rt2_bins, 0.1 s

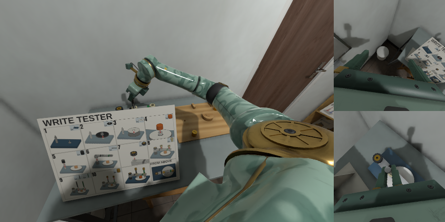R 601 -251 176, 53 26 -81, 44 -90 0, 13. L 320 391 409, 68 -9 -73, -8 -100 5, 110. Base. Head -43 41. Camera 122 -57 499, 56 -52 -65, -68 -73 0

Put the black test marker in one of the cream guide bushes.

0 128 128 126 128 128 128 232 128 128 128 128 128 128 0 128 128 128 128 128
